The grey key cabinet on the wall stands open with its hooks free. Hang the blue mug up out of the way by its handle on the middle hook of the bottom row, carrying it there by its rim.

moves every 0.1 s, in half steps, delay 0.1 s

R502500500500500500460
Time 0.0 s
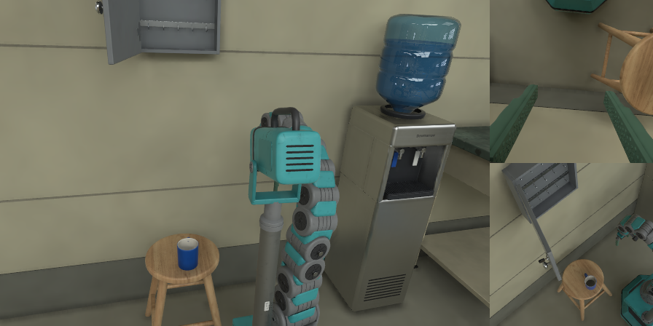C523 R526663554500600500404500473080e550594499

R487506492502498500500
R463512477504496503500
R441520461505492505500
R428524455509488509500
R422524453512486512500
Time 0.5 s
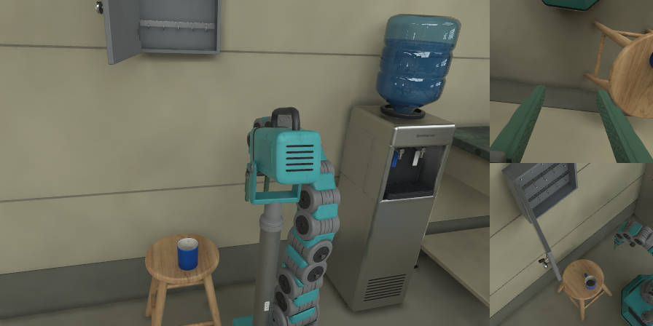C523 R516667548498600504405499469057e547594495

R420526450513484510500
R418526452511484510500
R418526454512484512500
R420528452513484510500
R420528454513484510500
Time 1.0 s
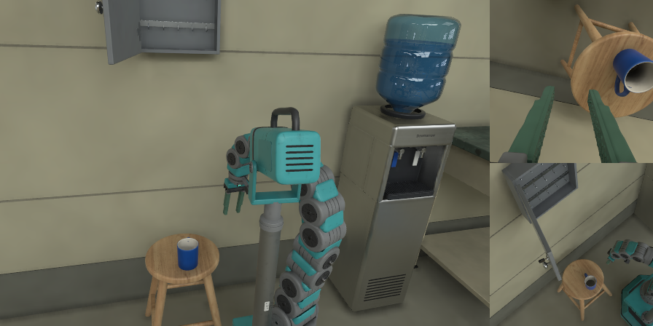C523 R494675535489598515411496455040e541597480

R419528456513486510500
R420532454513486510500
R417532456515484508500
R419532458515484508500e473518476
R423538461513484508500e480516497
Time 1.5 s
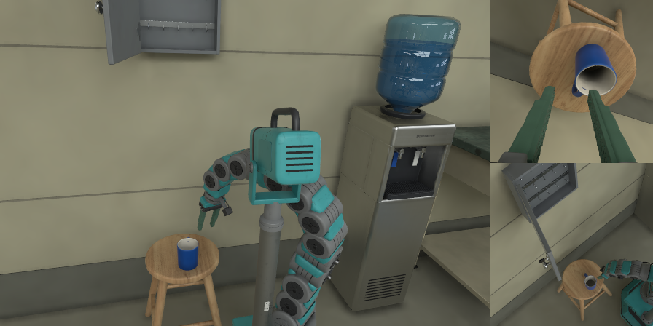C523 R469685521479594526419498441040e530602467

R422542465513486508500e475516505
R433540474511488506500e469516504
R454536485507492505500e471514506
R474522496e483508508
R492510499
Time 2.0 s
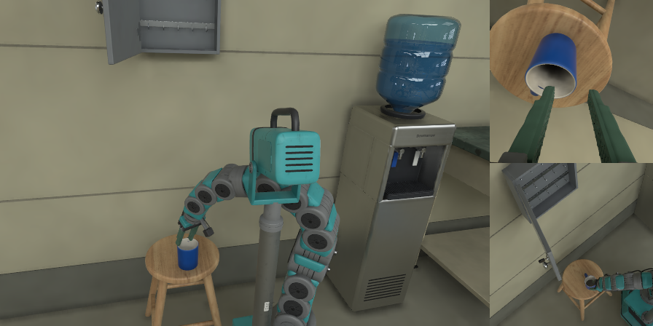C523 R454695516473591532424501435040e523606469

hold
hold
R500502502
R493524509
R483546518
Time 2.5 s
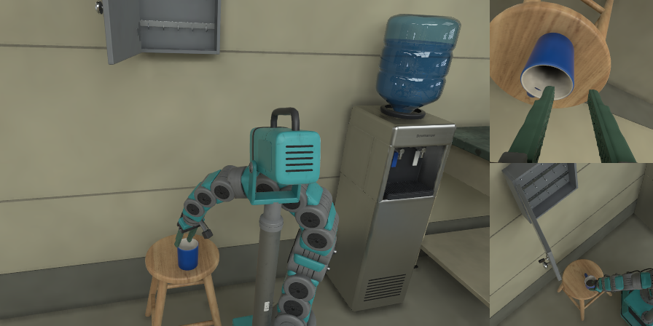C523 R453697516472591532424500435040e523606469

R483554522
R483550520500500500486
R486540516
R490534513
R495520507
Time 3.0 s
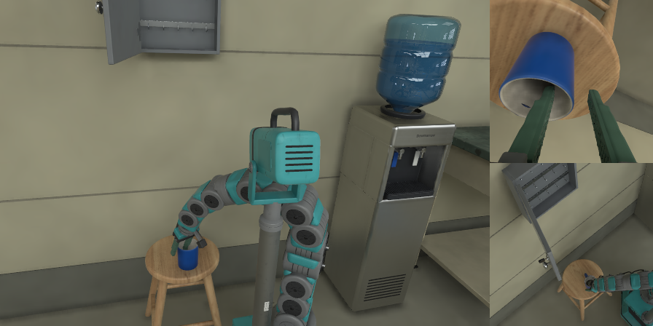C523 R448711521473591532424500435040e511612474

hold
hold
R502498500500500500474
hold
hold
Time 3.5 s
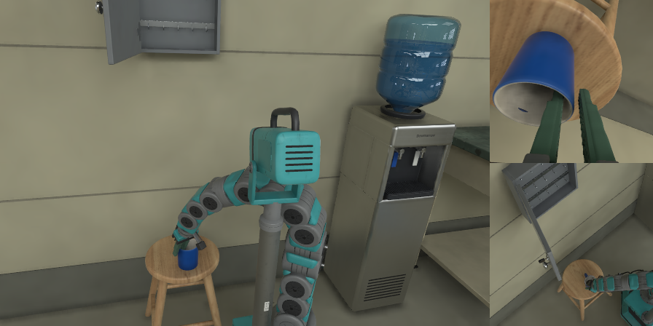C523 R448712522473591532424500435009e511613475

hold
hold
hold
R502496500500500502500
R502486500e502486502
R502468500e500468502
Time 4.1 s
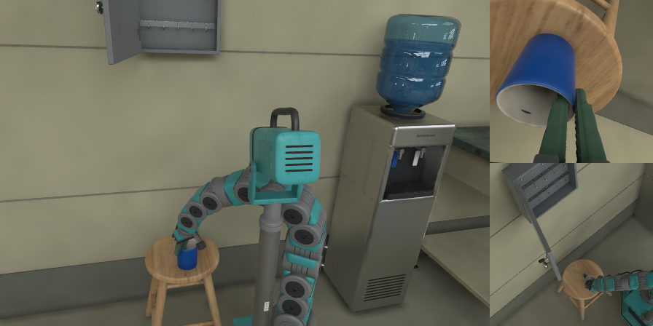C523 R448711522472591532424500435007e511611475

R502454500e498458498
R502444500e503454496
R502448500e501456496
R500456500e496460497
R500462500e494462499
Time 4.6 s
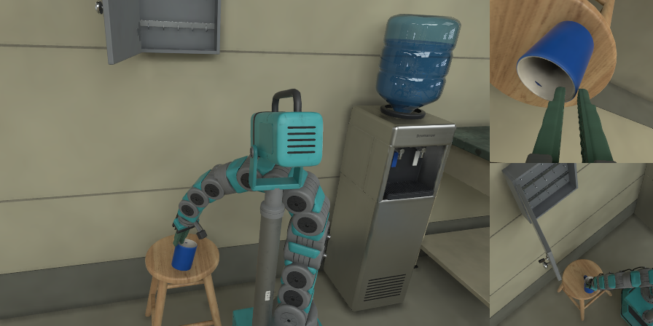C523 R448700522472591532424500435014e512601475

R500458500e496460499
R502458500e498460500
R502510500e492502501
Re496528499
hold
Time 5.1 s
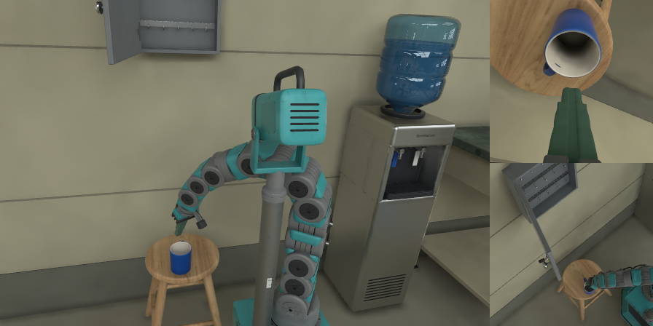C523 R448695521473591532424500435000e511596475

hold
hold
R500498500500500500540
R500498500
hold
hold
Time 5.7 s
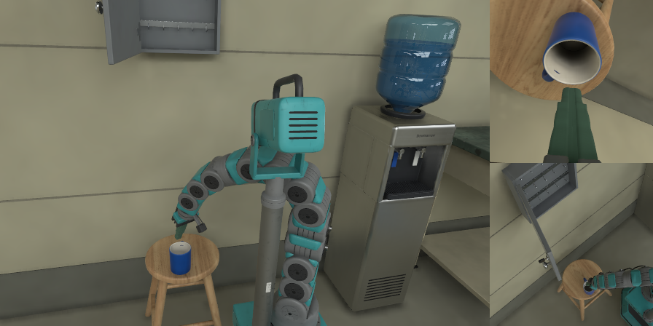C523 R448694521472591532424500435000e512596475

hold
hold
hold
hold
hold
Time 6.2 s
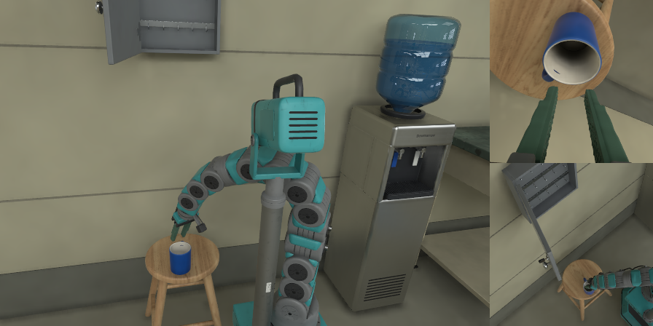C523 R448694521472591532424500435036e512596475

hold
hold
Re505500511
Re507498521
Re507496525
Re507496525
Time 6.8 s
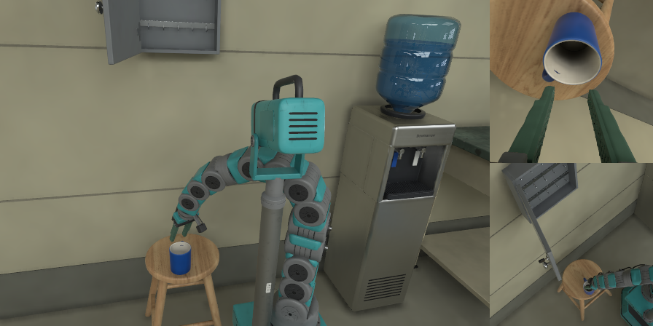C523 R448694521472591532424500435040e513595478

R499502494
R497508479500504500500
R493514465500506500500
R491516460500506500500
R493520467498506500500
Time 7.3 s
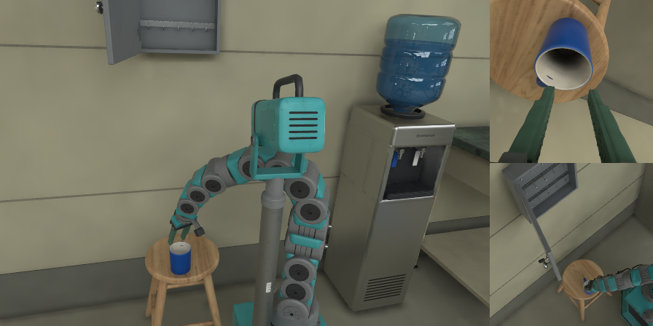C523 R447696517473591533423500436040e511596476

R491530480498504500500
R488538496500504500500
R489540508
R488540512500500502486
R490538515
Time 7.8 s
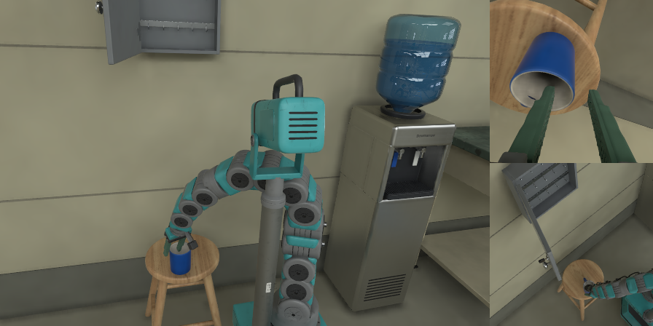C523 R444705513475591534420501440040e503601471

R492530513
R495514507
hold
hold
R500496500500500500474
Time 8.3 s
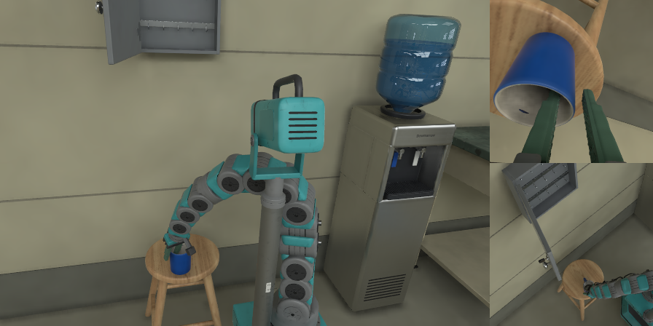C523 R442712516475591534420500440026e498605473

R500498500
hold
hold
hold
hold
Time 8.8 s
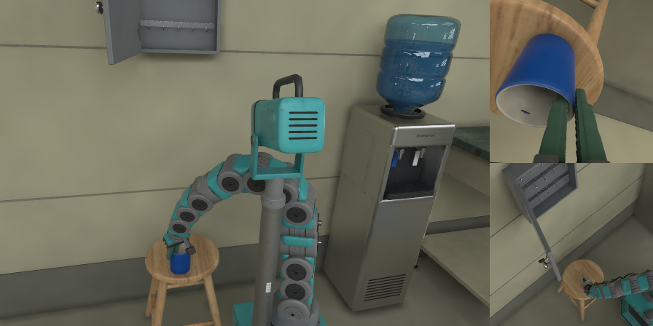C523 R442712516475591534420500440007e498604473

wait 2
R500496500
R500484500e503484508
R502466500e503466508
R502456500e500458500
R502456500e496460497
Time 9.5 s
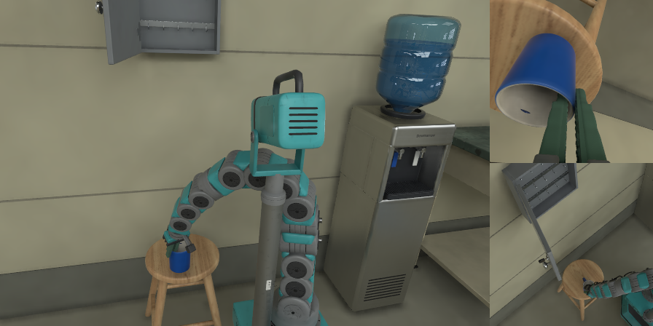C523 R442707516474591533420500440007e499598475

R502468500e496470497
Re496488497
R500496500
hold
hold
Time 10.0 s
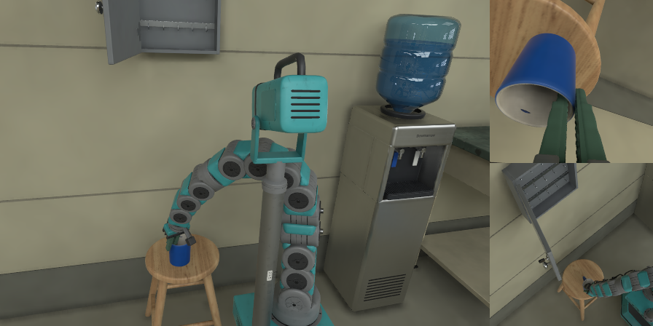C523 R442702516474591533420500440007e499595475

R502492500
R502470500502498502500
R502442502501498504500
R503414507500494512500
R505396511503490521500
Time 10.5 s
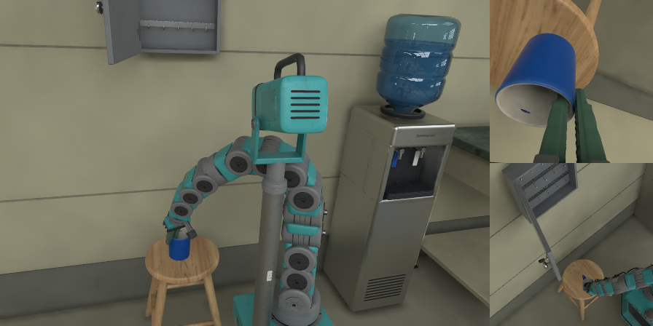C523 R442691516469589533422496438007e508589476

R506384517504488527500
R505378519504486531500
R507374521503486533500
R509374521503486533500
R509374523505486533500
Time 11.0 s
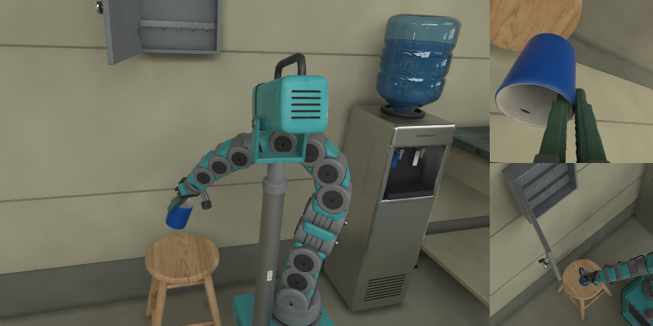C523 R443660521443577530433478429007e533581481

R509376525505486533500
R510374526505486533500
R510376528505488533500
R510372530505488535500
R512372530505486535500e568528562
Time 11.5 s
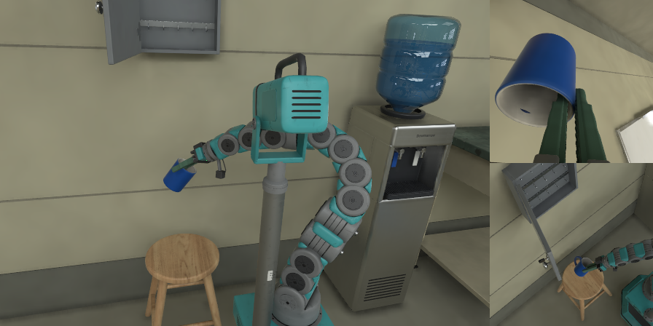C523 R446626528419554523453463420007e559581493

R512376530505486535500e555532564
R512376532505488535500e542532560
R512374532507488535500
R512374532507488535500
R511372534505488535500
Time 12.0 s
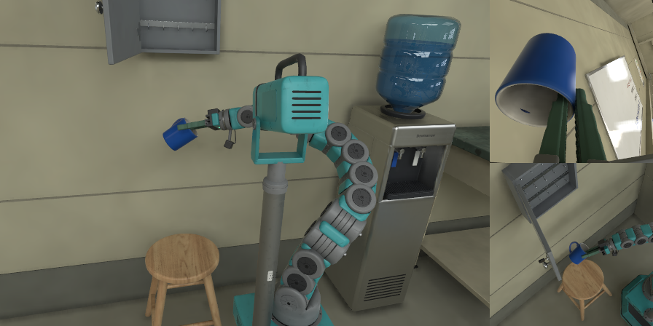C523 R449591537404523513478456413007e573589511

R511372536505490537500
R511374538507490537500
R510374540507490535500
R508378542505488535500
R504382541503488535500e461506549
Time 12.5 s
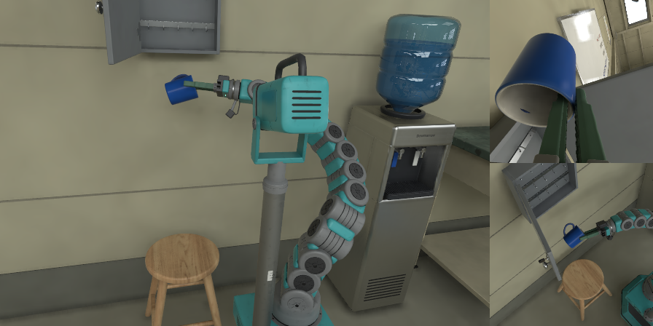C523 R452553549401488500505458410007e570595532

R502392541503492533500e457494532
R501402538504494531500e452492527
R499412538505494525500
R495426538503496519500
R491436537500498512500
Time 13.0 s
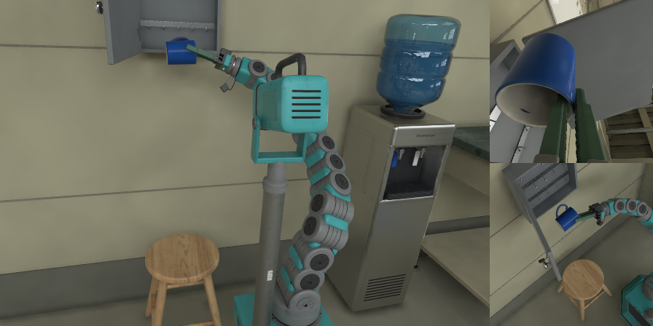C523 R452530560406466492521463409007e558593539

R487450535501500508500
R486462526
R492478515
hold
hold
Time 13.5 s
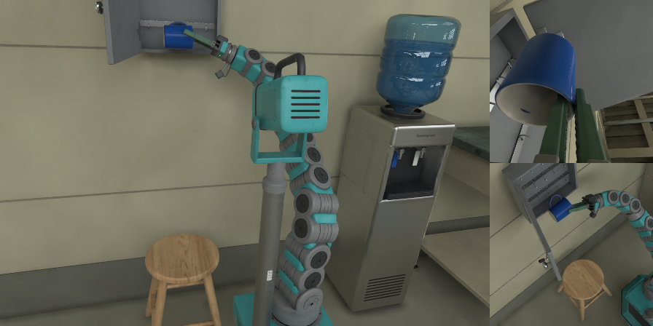C523 R448520568408462492523464409007e542586537

hold
hold
hold
hold
R505494497500500502500
hold
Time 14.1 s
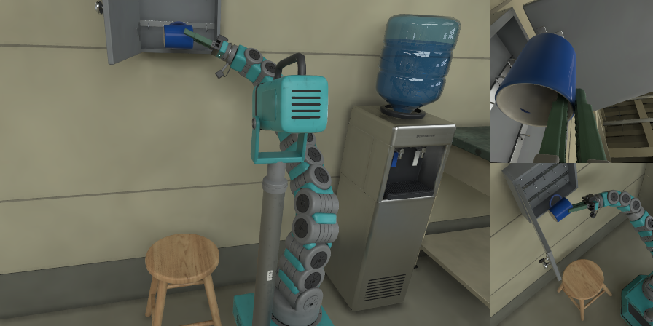C523 R449520568408462492523464409007e542586537

R505496497
hold
hold
R500498512502500502500e481500503
R497498524e460496498
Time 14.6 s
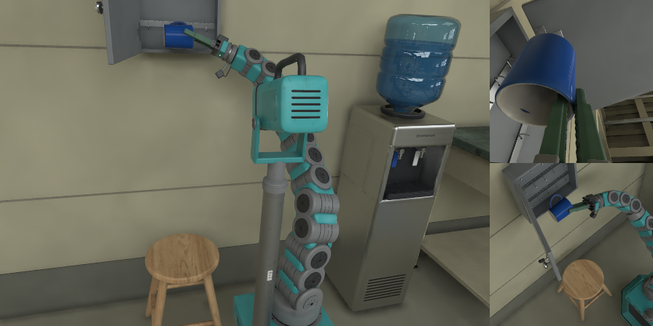C523 R449520568408462492523464409007e543586537

R495496523502500502500e464496499
R494498517e484498514
R495500523502500502500e498506530
R496504526e499508532
R494508525501500504500
